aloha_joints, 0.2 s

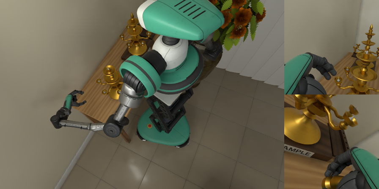R joints -29 22 7 107 5 -37 19, 348 -364 846, 10 -9 -99, 98 -17 12, 22, tips 15 24 124, 23 58 124, 6 63 126, -10 43 56, -22 42 51. L joints -4 40 30 73 107 -96 -46, 349 422 1055, -9 -74 -67, -85 41 -34, 43, tips 15 -17 124, 24 -76 126, 7 -75 126, -10 -40 66, -21 -39 60. Torso joints 442. Base. Camera -317 461 2022, 36 -28 -89, -74 -67 -9
[-0.067, 0.705, 0.522, 1.280, 1.872, -1.677, -0.795, 0.45, 0.015, -0.017, 0.124, 0.024, -0.076, 0.126, 0.007, -0.075, 0.126, -0.010, -0.040, 0.066, -0.021, -0.039, 0.060, -0.503, 0.384, 0.114, 1.864, 0.094, -0.653, 0.330, 0.22, 0.015, 0.024, 0.124, 0.023, 0.058, 0.124, 0.006, 0.063, 0.126, -0.010, 0.043, 0.056, -0.022, 0.042, 0.051, 0.442, 0.000, 0.000, 0.000]

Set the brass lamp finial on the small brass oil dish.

[-0.067, 0.705, 0.521, 1.280, 1.871, -1.677, -0.795, 0.45, 0.015, -0.017, 0.124, 0.024, -0.076, 0.126, 0.007, -0.075, 0.125, -0.010, -0.040, 0.066, -0.021, -0.039, 0.060, -0.578, 0.366, 0.058, 2.006, 0.032, -0.708, 0.297, 0.07, 0.015, 0.043, 0.119, 0.022, 0.054, 0.123, 0.006, 0.049, 0.119, -0.010, 0.044, 0.055, -0.021, 0.041, 0.051, 0.442, 0.000, 0.000, 0.000]
